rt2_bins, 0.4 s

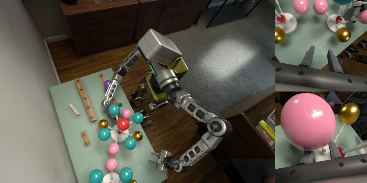R 348 185 86, -49 73 -47, 32 66 68, 36. L 277 504 259, 41 -37 -84, -67 -74 0, 36. Base. Camera 508 417 1207, -29 -36 -89, -92 35 16

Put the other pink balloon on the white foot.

0 153 99 148 125 123 114 173 128 128 128 128 128 128 172 128 128 128
